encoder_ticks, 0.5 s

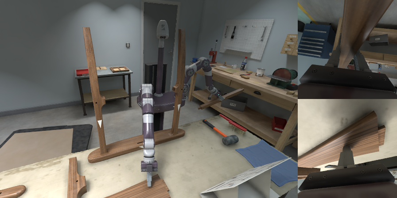R joints 20 60 33 36 -1 17 0, 668 -406 756, 51 -19 -84, 34 94 -1, 0. L joints 80 15 34 113 0 -33 0, 142 654 900, 13 76 -63, -99 17 -1, 40. Torso joints 634. Base. Camera 1203 -660 1588, -82 36 -43, 39 92 3
2272,2736,2425,2462,2040,2242,2054,0,2959,2217,2436,3337,2048,1673,2053,40,634,0,0,2048

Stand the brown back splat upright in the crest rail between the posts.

2300,2672,2450,2538,2074,2336,1994,0,2957,2212,2436,3341,2052,1671,2051,30,634,0,0,2048
